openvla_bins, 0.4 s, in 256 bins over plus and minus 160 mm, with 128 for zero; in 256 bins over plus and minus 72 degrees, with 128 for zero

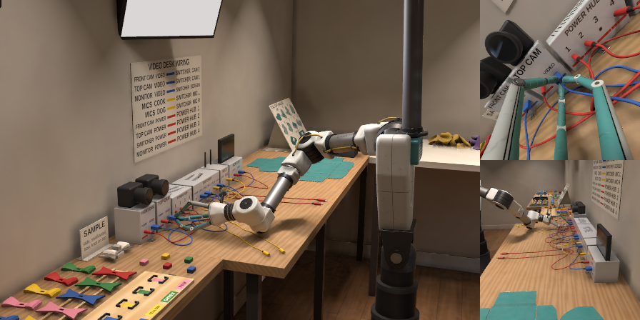R -221 209 2132, -88 14 45, 32 88 35, 7, tips 0 -10 199, 8 8 200, -4 7 201. Base. Camera 717, 0 -98 -22

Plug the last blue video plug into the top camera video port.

126 127 126 128 128 128 0 128 125 129 128 128 128 128 128 128 128 128 128
